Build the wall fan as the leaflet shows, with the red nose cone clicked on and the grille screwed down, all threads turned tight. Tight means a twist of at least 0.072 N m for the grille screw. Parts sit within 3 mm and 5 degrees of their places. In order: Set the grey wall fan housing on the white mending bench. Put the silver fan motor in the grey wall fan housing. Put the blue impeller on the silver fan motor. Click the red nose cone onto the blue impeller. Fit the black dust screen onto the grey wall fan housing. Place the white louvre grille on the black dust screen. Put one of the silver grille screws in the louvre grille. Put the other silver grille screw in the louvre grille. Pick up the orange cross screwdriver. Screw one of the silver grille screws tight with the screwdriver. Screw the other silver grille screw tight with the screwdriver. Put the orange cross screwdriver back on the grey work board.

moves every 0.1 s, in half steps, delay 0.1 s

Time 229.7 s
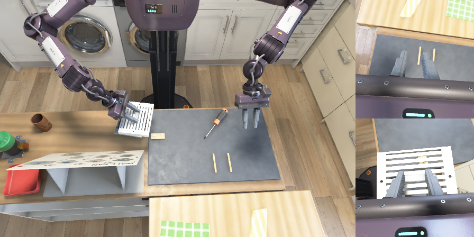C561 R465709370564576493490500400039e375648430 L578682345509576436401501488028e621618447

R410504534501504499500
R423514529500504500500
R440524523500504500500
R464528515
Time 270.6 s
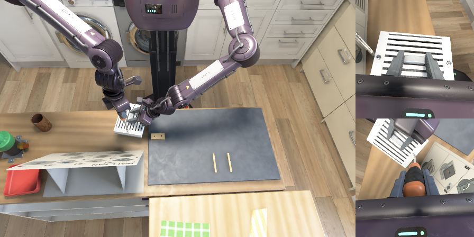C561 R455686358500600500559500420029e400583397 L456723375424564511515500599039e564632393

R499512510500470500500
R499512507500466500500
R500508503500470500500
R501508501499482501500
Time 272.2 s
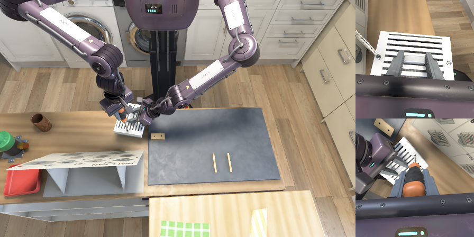C561 R455690358500600500422500437029e397594395 L456723375424564511514500599039e564632393

R497504503500608500500e496512499
R497504503500608500500e499506499
R497504503500610500500e504496498
R499504504500610500500
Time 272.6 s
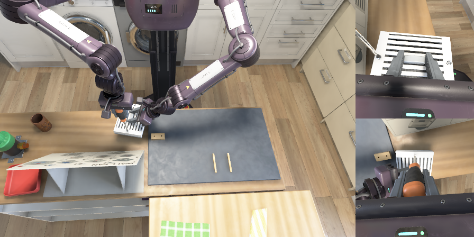C561 R454690358500600500403500525029e395595396 L456723375424564511514500599039e564632393

R499504504500610500500e501502499
R499504504500610500500e504496498
R499504504500610500500
R500504506500610500500e503504497
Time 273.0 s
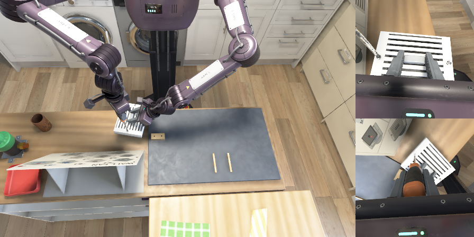C561 R454690359500600499445501583029e395595396 L456723375424564511514500599039e564632393

R500504506500610500500e506496497
R500504506500608500500
R502504504501608499500e507504496
R502504504501610499500e510498495
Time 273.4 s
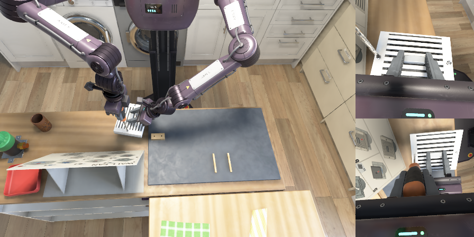C561 R454690359500600499524501597029e395596396 L456723375424564511515500599039e564632393

R502504504501610499500
R502504504500608500500e507500496
R502504504501602499500
R502504504500564500500e507502496
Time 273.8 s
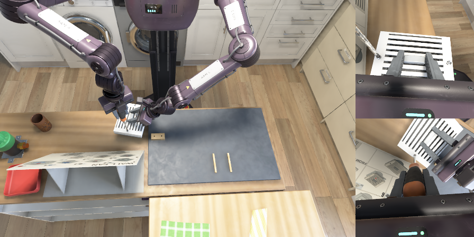C561 R454690359500600499592500540029e395596396 L456723375424564511515500599039e564632393

hold
hold
hold
R500496503
R500490503501494499500
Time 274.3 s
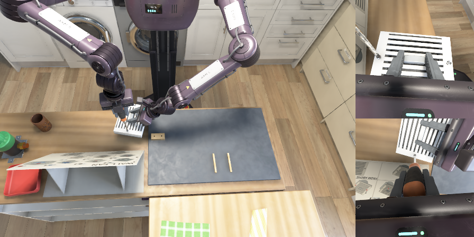C561 R454690360500600499598500522029e395595396 L456723375424564511515500599039e564632393

R500490503501458499500
R500494500500418500500
R500496500499400501500e513480498
R499498501499396501500
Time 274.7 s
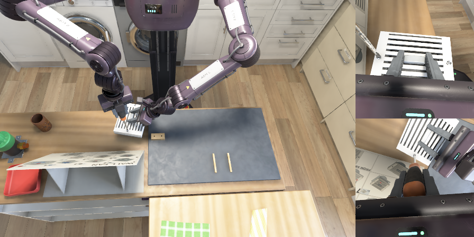C561 R454689360501600500585500552029e395594396 L456723375424564511515500599039e564632393

R500498500499398501500
R500498500500398500500e516480498
R500498500500396500500
R500498500499396501500
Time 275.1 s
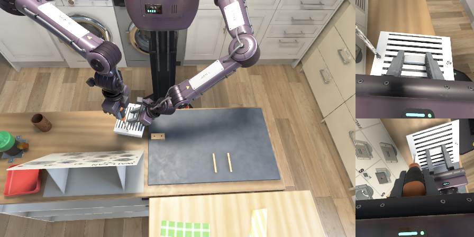C561 R454689359500600500513500599029e397588397 L456723375424564511515500599039e564632393

R500498500499398501500e507500496
R503498500500398500500
R501500501500396500500
R503498500500396500500e504504496
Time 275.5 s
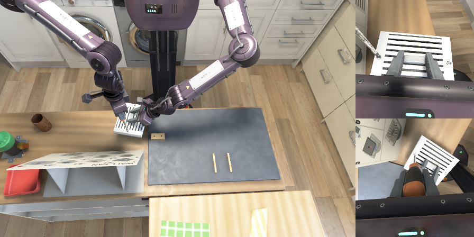C561 R454689359500600500446500584029e398587397 L456723375424564511515500599039e564632393

R503498500500396500500
R501500501499396501500e507502496
R504498501499398501500
R503498503500396500500
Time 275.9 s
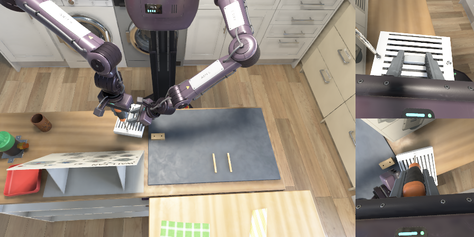C561 R454689358500600500402500520029e398587397 L456723375424564511515500599039e564632393

R503498503500396500500e500506497
R503498503500396500500
R503498503500398500500
R503498503500398500500e504504496
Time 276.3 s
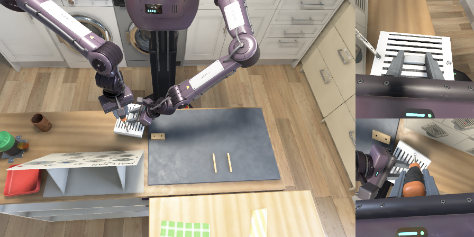C561 R455689358500600500423500436029e399586397 L456723375424564511515500599039e565632393

R502498504500396500500
R502500504500396500500e500508497
R502498504500396500500
R499500504501404501500
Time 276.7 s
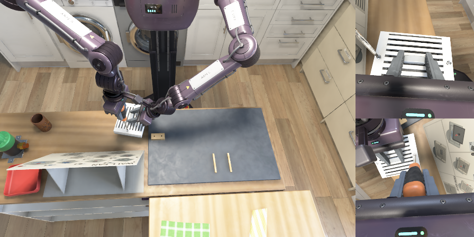C561 R455689359500600500492500400029e399587397 L456723375424564511515500599039e565632393

R501504501499440501500
R503510503500488500500
R501508501500542500500
R501504501500584500500
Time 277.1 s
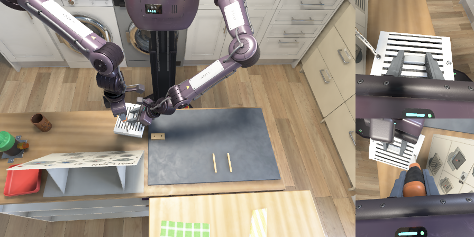C561 R455690359500600500526500403029e400586396 L456723375424564511515500599039e564632393

R500502500500600500500
R499502501499604499500
R499502501499606499500
R499502501500606500500e498514496
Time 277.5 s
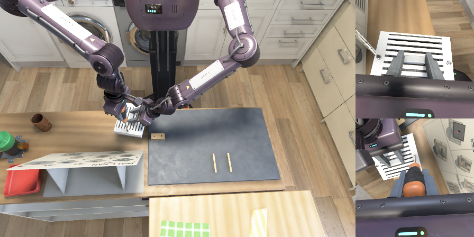C561 R455690359500600500449500414029e397592395 L456723375424564511515500599039e564632393

R499502501500606500500e504506496
R499502501500604500500
R499502501500604500500
R497502503500606500500
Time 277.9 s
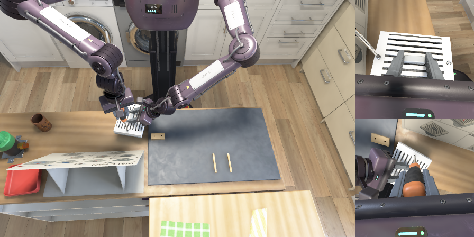C561 R455690358500600500403500477029e396595395 L456723375424564511515500599039e564632393

R497502503500606500500e500512497
R497502503500606500500e504496498
R499502504500606500500
R499502504500606500500e503506497
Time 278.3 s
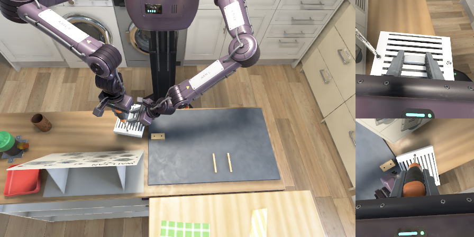C561 R454690358500600500411500545029e395595396 L456723375424564511515500599039e564632393

R499502504500604500500e508494497
R499502504500604500500
R500502506500604500500e504508496
R500502506500606500500e506496497
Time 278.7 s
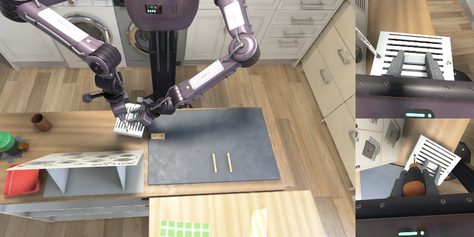C561 R454690359500600499469501595029e395596396 L456723375424564511515500599039e564632393

R502502504500606500500
R502502504501604499500e503506497
R502502504501604499500e508496497
R503502506500604500500
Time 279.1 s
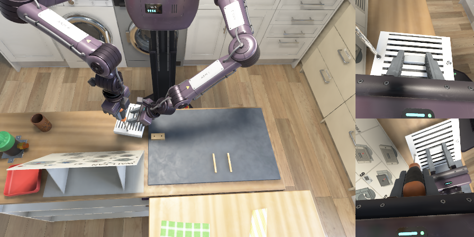C561 R454690359500600500547500588029e395596396 L456723375424564511515500599039e564632393

R503502506500604500500e501512496
R503502503501598499500
R501502501501562499500
hold
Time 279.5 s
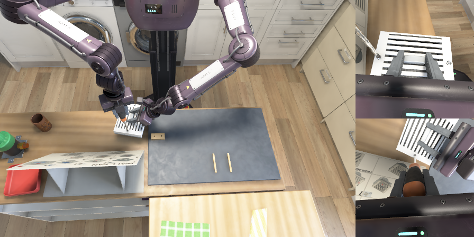C561 R454690359500600499595500531029e395597396 L456723375424564511515500599039e564632393

R502502504500504500500
hold
hold
R500496503e503492500
